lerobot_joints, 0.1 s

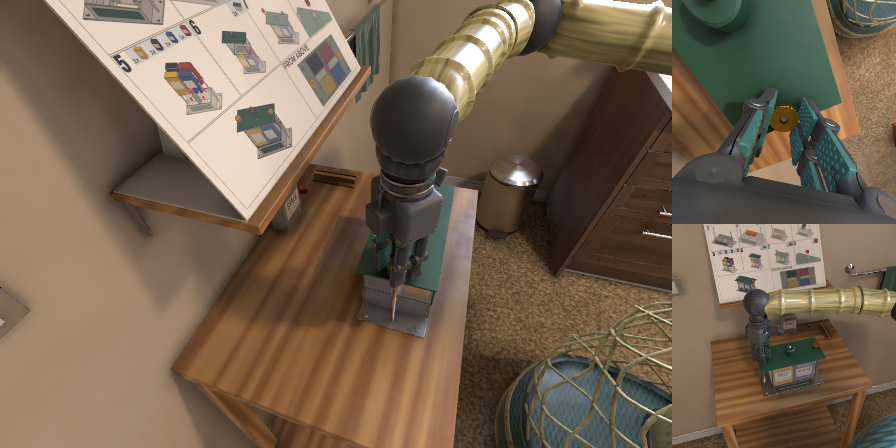R joints 94 4 93 93 95 92 -149, 634 263 174, -1 2 -100, -84 54 2, 27. Torso joints 630. Camera 541 567 581, 38 -59 -71, -87 -49 -7
{"j1.pos": 94.2, "j2.pos": 4.0, "j3.pos": 92.9, "j4.pos": 92.5, "j5.pos": 94.9, "j6.pos": 91.6, "j7.pos": -148.6, "grip.pos": 24, "t1.pos": 629.6}

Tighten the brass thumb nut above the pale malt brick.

{"j1.pos": 94.9, "j2.pos": 4.0, "j3.pos": 92.2, "j4.pos": 92.5, "j5.pos": 95.6, "j6.pos": 91.1, "j7.pos": -128.6, "grip.pos": 0, "t1.pos": 628.5}
